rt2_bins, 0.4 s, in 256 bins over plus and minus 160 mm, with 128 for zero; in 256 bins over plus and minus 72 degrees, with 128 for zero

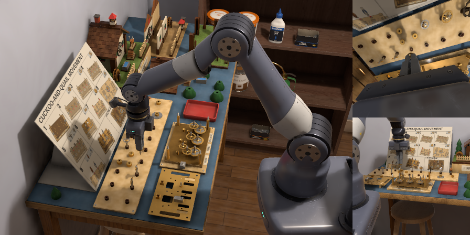R 533 -152 91, 0 0 -100, -24 -97 0, 5. Camera 461 956 1160, -3 -76 -65, -100 3 0

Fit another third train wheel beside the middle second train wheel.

0 96 113 155 128 128 128 255
